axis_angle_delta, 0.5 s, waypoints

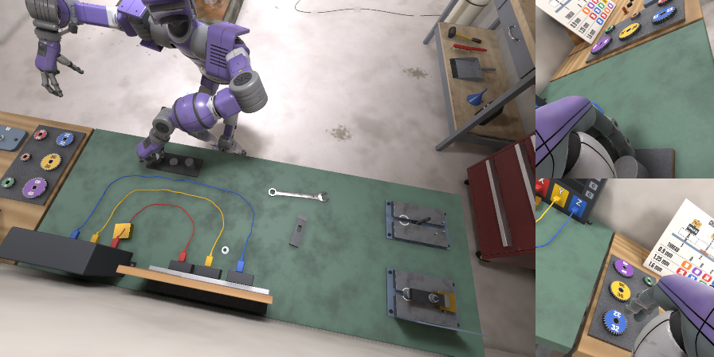R 432 -296 187, 0 0 -100, 100 0 0, 96, tips 15 -12 123, 23 106 124, 6 106 125, -10 40 66. L 523 59 30, 1 0 -100, -71 70 0, 24, tips 16 -28 124, 23 -67 125, 6 -66 125, -10 -40 64. Base. Camera 787 610 878, -39 -12 -91, -39 92 4

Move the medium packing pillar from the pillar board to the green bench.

right position: 0.0 0.0 0.0; thumb: 0.0 0.0 0.0; index: -0.1 0.0 0.0; middle: -0.1 0.0 0.0; ring: 0.0 0.0 0.1
left position: -0.3 0.9 1.5; rotation: -0.01 0.00 1.00 2.0; gripper: 0.8; thumb: 0.4 -3.8 -1.7; index: -0.2 2.2 -0.8; middle: -0.1 2.0 -0.9; ring: 0.0 -0.1 -0.6
